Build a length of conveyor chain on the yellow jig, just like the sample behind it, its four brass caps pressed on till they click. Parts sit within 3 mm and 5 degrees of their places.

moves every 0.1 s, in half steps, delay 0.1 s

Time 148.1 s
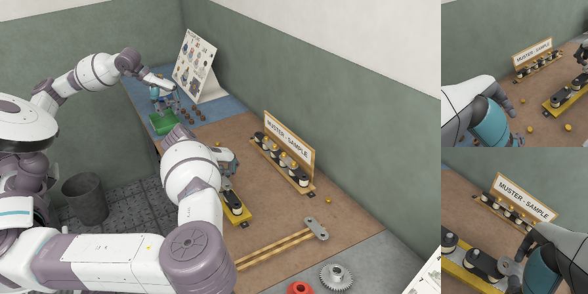C535 R487687472503600501591496542016t525532634i526581636m509555579e482624346 L434663556505597475402500482020t521470653i522414655m508445592e300647591

R501502501496504504500
R501510501496504502500
R500518500
R500520500
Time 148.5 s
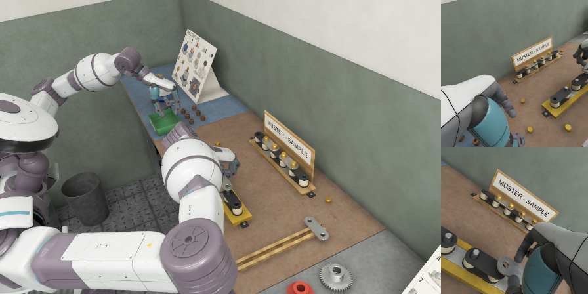C535 R487688472502600499592499540016t525532634i526581636m509555579e482624347 L434663556505597475402500482020t521470653i522414655m508445592e300647591

R500514500
R500506500
hold
hold
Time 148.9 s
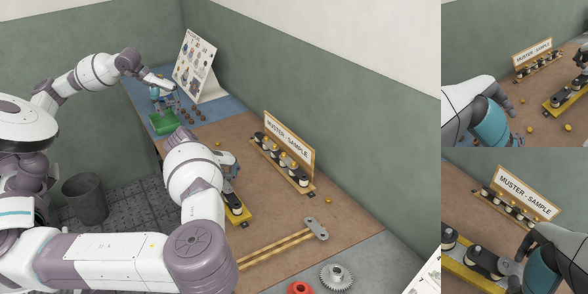C535 R487691472502600499592499540016t525532634i526581636m509555579e483626348 L434663556505597475402500482020t521470653i522414655m508445592e300647591

R500500500
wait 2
Ri501490496m500501499
hold
R500500500
R500508500
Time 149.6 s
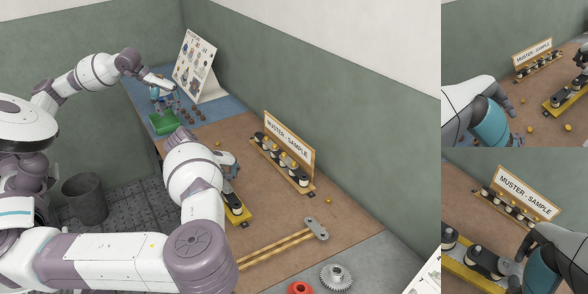C535 R487691472502600499592499540016t525532634i526581636m509556578e483626348 L434663556505597475402500482020t521470653i522414655m508445592e300647591

R499516499e501504499
R499514499501500501500
hold
hold
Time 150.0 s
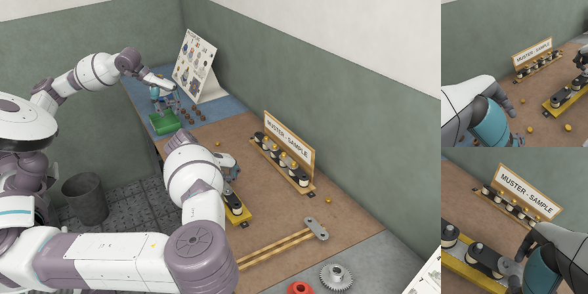C535 R487693472501600499592499540016t524532634i526581636m509556578e483626348 L434663556505597475402500482020t521470653i522414655m508445592e300646591

hold
Rt501509495
hold
hold
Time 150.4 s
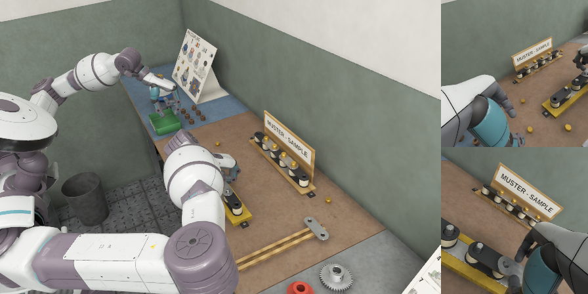C535 R487693472501600500592499540016t525532634i526581636m509556578e483627347 L434663556505597475402500482020t521470653i522414655m508445592e300647591

Rt500504498i501495498
Rt499500500i500499500
Rt500499500i500501500
hold
Rt500498500i500502500
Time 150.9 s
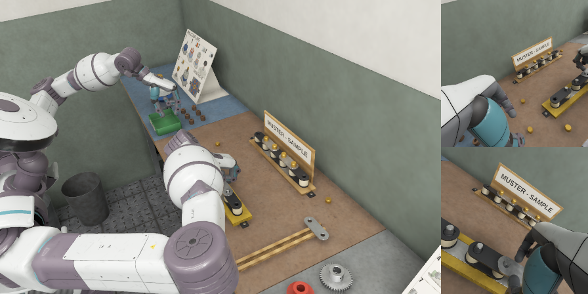C535 R487693472501600500592499540016t525532634i526581636m509556578e483627347 L434663556505597475402500482020t521470653i522414655m508445592e300647591

Rt500496500i500505500m500499506
Rt499496499i499506499m500499507
Rm500500507
Rt500500499m500500507
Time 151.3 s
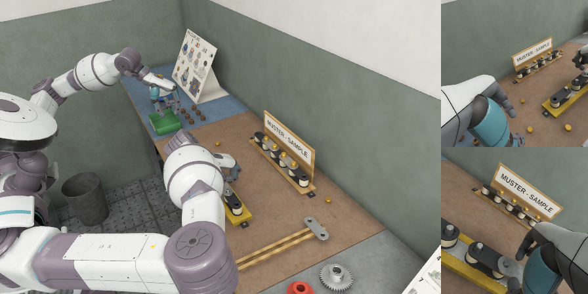C535 R487693472501600500592499540023t524528633i525587636m509555584e483627347 L434663556505597475402500482020t521470653i522414655m508445592e300647591

Rt500501500m500500507
R503490500m500499505
R507474495
R525464485m500500501
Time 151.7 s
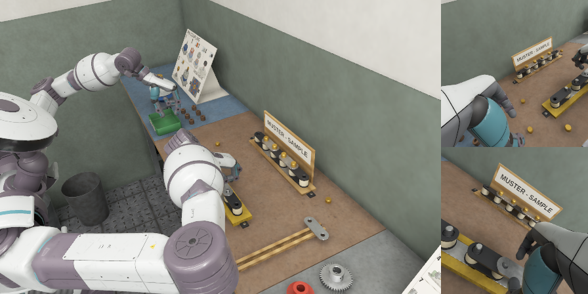C535 R487693472501600500592499540023t524528633i525588635m509555592e483626347 L434663556505597475402500482020t521470653i522414655m508445592e300647591

R551468468
R574480452e482502440
R587498444501500499500e479506434
R590510441
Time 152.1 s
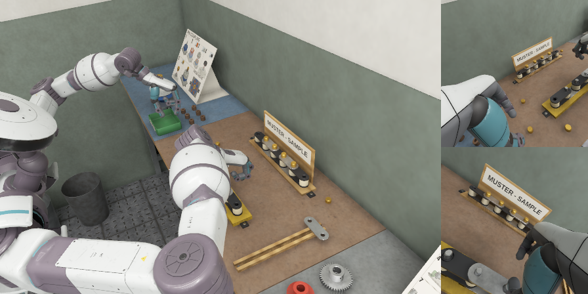C535 R499686465501600500592499540023t524528633i525589635m508555593e480625339 L434663556505597475402501482020t521470653i522414655m508445592e300647591

R591514442
R591512442
R590514444501500499500
R590512444e483512460
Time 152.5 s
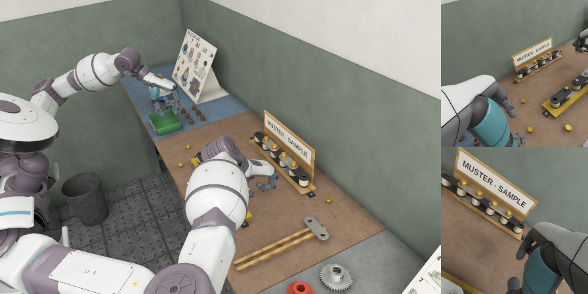C535 R518689452502600500591499540023t524528633i525589635m508555593e476629327 L434663556505597475402501482020t521470653i522414655m508445592e300647591

R591512442
R591512442500498497500
R590514444
R588514445503500497500
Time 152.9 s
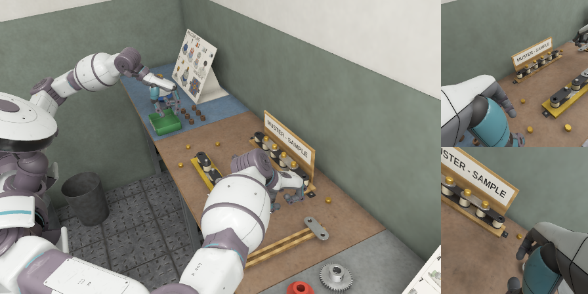C535 R538692440502600500591498541023t524528633i525589635m508555593e473633320 L434663556505597475402500482020t521470653i522414655m508445592e300647591

R583516446e492514482
R566522455e495508490
R544524473
R522520488
